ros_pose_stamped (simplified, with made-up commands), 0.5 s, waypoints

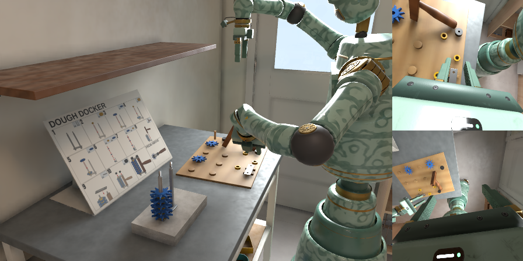R 495 -120 361, 0 0 -100, 0 -100 0, 110. L 366 180 76, -4 -63 -77, -100 5 0, 32. Base. Camera 179 1216 552, 34 -87 -36, -93 -36 -1
right_pose: {position: {x: 0.4951, y: -0.1202, z: 0.3611}, orientation: {x: 1.000, y: 0.000, z: 0.000, w: 0.001}}
right_gripper: {position: 0.1100}
left_pose: {position: {x: 0.3658, y: 0.1800, z: 0.0765}, orientation: {x: 0.648, y: -0.683, z: 0.230, w: 0.245}}
left_gripper: {position: 0.0317}
base: {forward: 0.0000, left: 0.0000, turn_left: 0.000}

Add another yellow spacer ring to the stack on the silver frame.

right_pose: {position: {x: 0.4952, y: -0.1202, z: 0.3611}, orientation: {x: 1.000, y: 0.000, z: 0.000, w: 0.000}}
left_pose: {position: {x: 0.3629, y: 0.1441, z: 0.0566}, orientation: {x: 0.610, y: -0.716, z: 0.219, w: 0.259}}
